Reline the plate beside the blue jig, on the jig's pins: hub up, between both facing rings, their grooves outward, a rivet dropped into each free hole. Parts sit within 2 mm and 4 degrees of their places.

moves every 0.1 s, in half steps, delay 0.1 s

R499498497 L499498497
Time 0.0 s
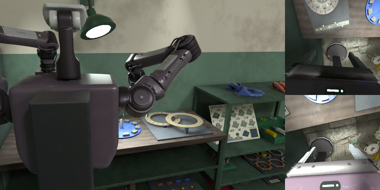C517 R494614533500600500598500520110e544520482 L387588525500600500598500520110e354507456

B500498500
B500491499
B500483498
B500474496
B500466495
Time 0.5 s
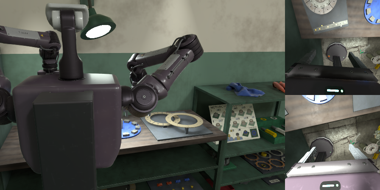C517 R498614533500600500598500519110e548520482 L391588526501600500598499519110e358507457

B500459494
B500454494
B500449493
L499500497 B500445493
B500442492
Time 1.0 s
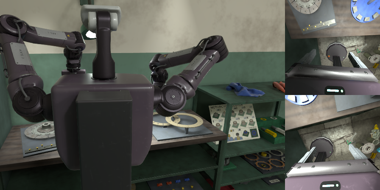C517 R530614537500600500599500516110e579520485 L423588533500600500599500516110e388507465

B500440492
B500440492
B500441492
B500444493
B500447493
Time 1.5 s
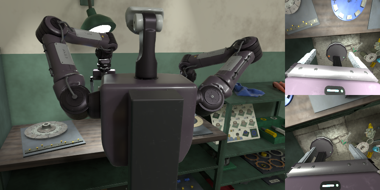C517 R563614541500600500599500514110e607520486 L456588539500600500599500514110e415507471

B500451494
B500457494
B500464495
B500471496
B500479497
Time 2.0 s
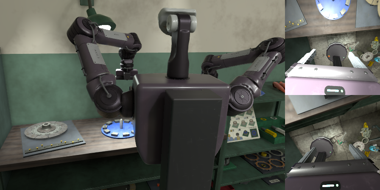C517 R589614542500600500599500512110e633520488 L482587543500600500599500511110e441507477

B500487498
hold
hold
B500500500
R499494497 L499494497
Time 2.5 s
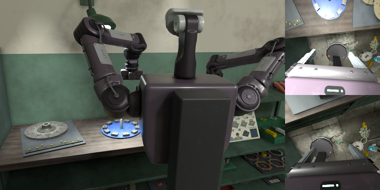C517 R594614543500600500599500511110e640520488 L487588544500600500599500511110e448507478

R504482497e498482504 L504480497e506482506
R504464497e497464505 L504464497e504466505
R501450498e495456504 L500452496e504458505
R497448496e495456502 L497450496e507458504
R496454498e495458504 L497454496e506460506
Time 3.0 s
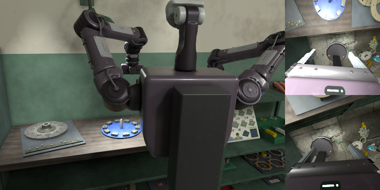C517 R595606543500600500599500511110e640514487 L487579544500600500599500511110e449501478

R497458496e494458506 L497458496e504462505
R499460497e495460504 L498462499e503462506
R499468497e495464509 L499470497e501464507
Re497476510 L499484497e500478509
L497496496
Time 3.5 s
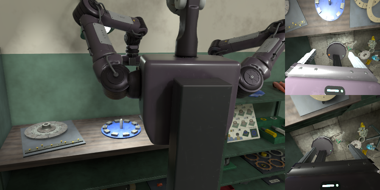C517 R594596543500600500599500511110e640503487 L487569544500600500599500511110e449490478

hold
hold
hold
R499496497
hold
R500500500502498501500
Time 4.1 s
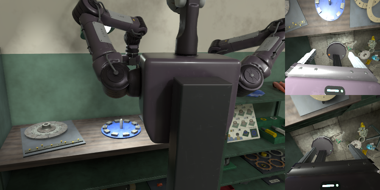C517 R594596543500600500599500511110e640502488 L487569544500600500599500511110e448489478

R501504503504496505500
R502510505508494507500
R502512508510492507500
R502514508511492508500
R501518512515490510500e531534489
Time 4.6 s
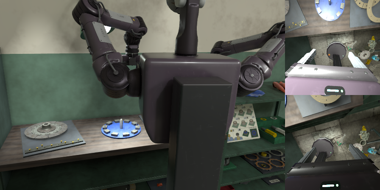C517 R595598544496600505599504516110e644504486 L487569544500600500599500511110e448489478

R500520513517488511500e534542487
R500520516520488513500
R499520518522490514500
R495520518526490514500
R494520519529490514500
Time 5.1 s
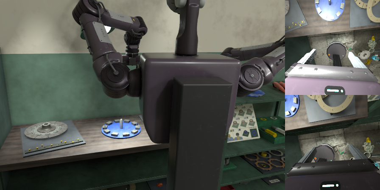C517 R595604549483596520596512527110e653516480 L487569544500600500599500511110e448489478

R491516520532494513500e534566466
R491512520532496513500e532574463
R492510519534498512500
R492506519535504510500
R494500515535508507500
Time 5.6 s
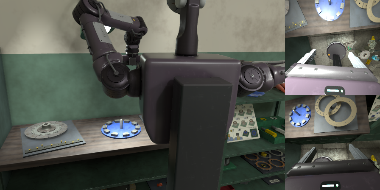C517 R593609556469582549592513536110e664540466 L487569544500600500599500511110e448489478

R499496515533512506500
R502494513533516506500
R507492508529518505500e494586444
R513494505526522503500e484586446
R517496502521526503500e476586448
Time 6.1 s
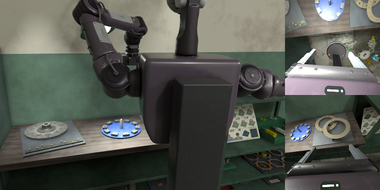C517 R594608560473564572596509528110e664559453 L487569544500600500599500511110e448489478

R522502498516526504500e468582451
R523506495511528504500e461580454
R522510489505528503500e455578457
R519514485501526503500e448574462
R517518482498526504500e444568465
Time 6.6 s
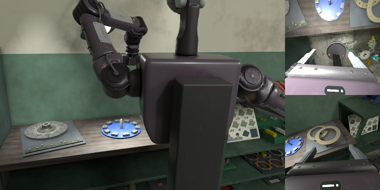C517 R600610560491553584599509504110e655582439 L487569544500600500599500511110e448489478

R511522479495526504500e442564469
R504522475493522505500e439558474
R502524471490520506500e440550476
R497524471487518507500e440544481
R493522471487514507500e442538485
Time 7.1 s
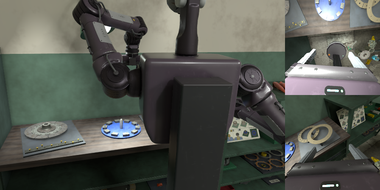C517 R603616554508558581597513481110e639598429 L487569544500600500599500511110e448489478

R489520474487512507500e448534487 L499500497
R488518475487510507500e452528492
R487516477489508508500e455522494
R488514480490506506500e462518495
R489512483491504504500e470516497
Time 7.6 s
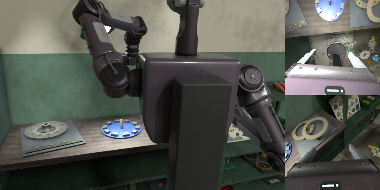C517 R601622548512568572594517469110e625606425 L487569544500600500599500511110e448489478

R492508486494502503500e478512499
R494504490495502504500
R497500494
hold
hold
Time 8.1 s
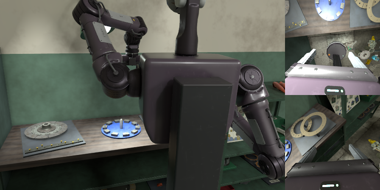C517 R599624545511573568592519466110e618609424 L487569544500600500599500511110e448489478

hold
hold
hold
R499498497
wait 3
R499498497e523492508
Re539486512
Re537488516
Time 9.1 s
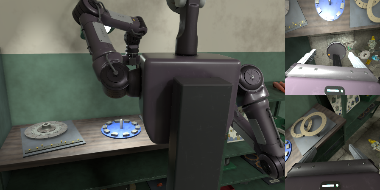C517 R598624545511572568592519466110e621608424 L487569544500600500599500511110e448489478

Re532490517
Re531490519
R499500497500500500460e524492520 L497500496500500500460
R504504500496502500460e473522513 L489504494500502500460
R511508504492504502460e407554511 L479512493501506503460
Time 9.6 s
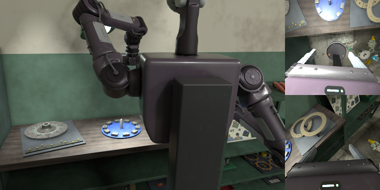C517 R599624545511572568592518466110e631604428 L487569544500600500599500511110e448489478

R517514507485506506500e351570526 L465522490500510504500
R521518507479506505460e327562550 L452528488500512504500
R520524509477506505468e339540570 L446532487500514504473
R526530512471506507500 L434540483502518505500
R535534515466508509500 L422550480502520508500
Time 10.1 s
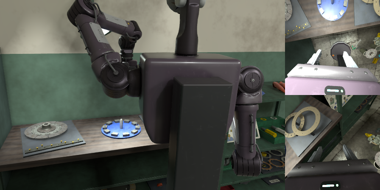C517 R604629547511582556589516458070e594618437 L477576542497600500600503501070e443491476

R538536514463508509500 L414556478501522510500e448532487
R540536515464508508500 L414556478501524510500e447536485
R542534516464508508500 L415556477502524508500e444544481
R542532514464508508500 L415554477502524508500e445546479
R539528512467506507500 L414554478502522508500e446552478
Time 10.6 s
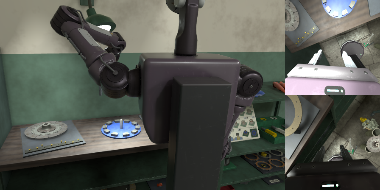C517 R614639552506597525585508449051e579617464 L454591537489599503597511480068e429499470

R534526509471504507500 L414554483504522509500e447560476
R524518506479502505500 L410554485504520509500e449564472
R516508504487502502500 L411552488503518506500e454568471
L411550493503516506500e459574471
R503500499499500502500 L409548496503514506500e465574472
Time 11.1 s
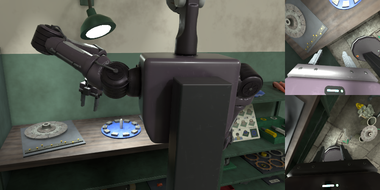C517 R621645555500600501583500445051e586614478 L430606533484598509591518462068e414516461

L408546498503512504500e473566474
R501500498 L409546500503510504500e481560481
L410546503503508504500e488548484
L410546503503508504500e493538492
L410544503504510505500e495530493
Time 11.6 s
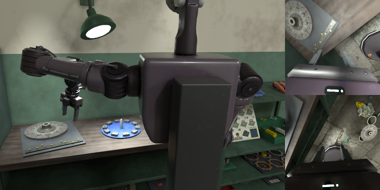C517 R621645555500600500583500445051e586614478 L401622533482597513585522452068e406536453

L410544503504510505500e497526501
L411544504503510504500e501520514
L414544503503510504500
L425538505503508504500
L437530502504506502500
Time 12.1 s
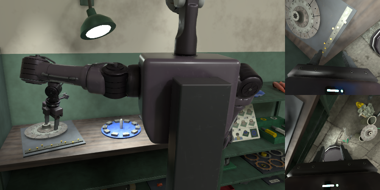C517 R621645555500600500583500445051e586613478 L378633534480597516580526446068e406541454

L458520502504506502500
L477510501
L491502500
hold
hold
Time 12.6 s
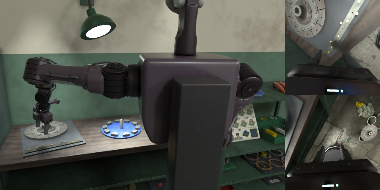C517 R621645555500600500583500445051e586613478 L367639534480596518577527443068e407543457

hold
hold
L504496497
R503500499 L506494497
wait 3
Le500510504
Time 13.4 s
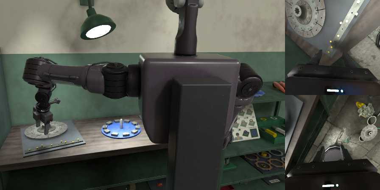C517 R622645555500600500583500445051e587613478 L367639534479596518577527443068e407542457

Re502502505 Le501520503
Le501522503
Le502522501
Le502522501
Le502522501
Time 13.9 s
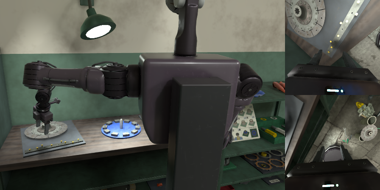C517 R622645555500600500583500445051e586613479 L367639534479596518577527443068e406547456

Le503522504
Le503524504
hold
L503498499e503522504
Le504526502
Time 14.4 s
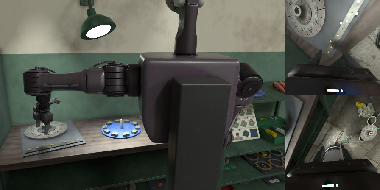C517 R622645555500600500583500445051e587613478 L367639534479596518577527443068e406552454

Le504528505
Le505524503
Le505524503
Le506526506
Le507528504
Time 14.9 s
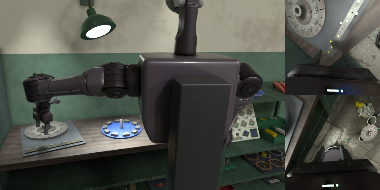C517 R622645555500600500583500445051e586613479 L367639534479596518577527443068e407559453

Le508528502
Le508526507
Le510530507
Le512534507
Le514534508
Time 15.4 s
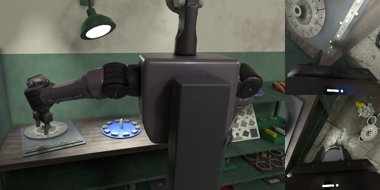C517 R622645555500600500583500445051e586613479 L367639534479596518577527443068e408565453

Le513532509
Le515534510
Le517534511
Le520534513
Le522536514
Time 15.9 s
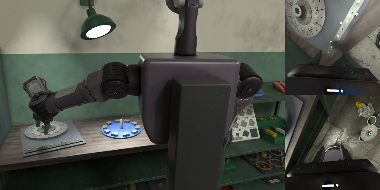C517 R622645555500600500583500445051e586613479 L367639534479596518577527443068e412574454

Le521534516
Le523532517
Le524530518
hold
hold
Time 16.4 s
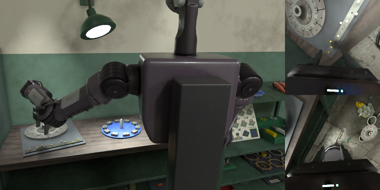C517 R622645555500600500583500445051e587613479 L367639534480596518577527443068e418583457

hold
Le510512510
Le524528518
Le533534523
Le538534523
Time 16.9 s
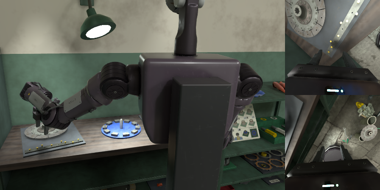C517 R622645555500600500583500445051e586613479 L367639534480596518577527443068e423588459

Le540534522
Le540532519
Le539530517
Le536528513
Le534524509
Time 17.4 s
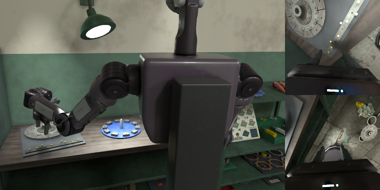C517 R622645555500600500583500445051e586613478 L367639534480596518577527443068e432596464

Le529520505
Le526518503
Le524516502
Le520514502
Le518510501
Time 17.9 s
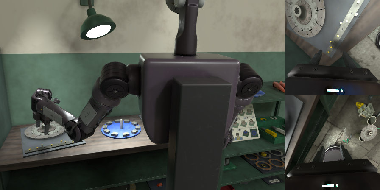C517 R622645555500600500583500445051e586613479 L367639534480596518578527443068e440602465

hold
hold
hold
hold
B502501500
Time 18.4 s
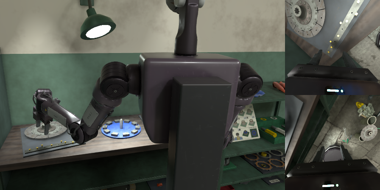C517 R622645555500600500583500445051e586613478 L367639534479596518577527443068e443603465

B508502500
B517505499
B525507499
B532509499
B538511499
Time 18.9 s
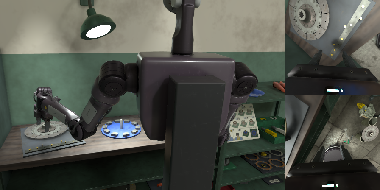C517 R619645562500600500583501444051e584613485 L364638542479596518577528443068e440603472

B542512499
B545513499
B548514499
B549514498
B548513498
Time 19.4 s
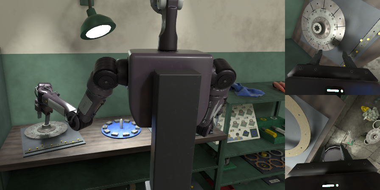C517 R610645586500600500583500444051e575613507 L355638567479596519577528442068e431603495

B546513499
B543512499
B538511499
B532509499
B525507500
